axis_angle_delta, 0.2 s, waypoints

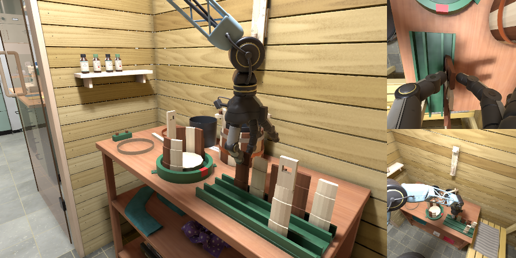R 425 -679 914, 7 -6 -100, 77 -63 9, 17, tips 0 -21 176, 30 125 157, 0 19 178, -30 125 157. Camera -203 -622 1191, 94 14 -31, 14 -99 0

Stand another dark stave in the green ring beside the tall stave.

position: 0.0 0.0 0.0; gripper: 1.0; thumb: 0.0 0.4 0.0; index: 0.0 0.0 0.0; middle: 0.0 -0.4 0.0; ring: 0.0 0.1 0.0
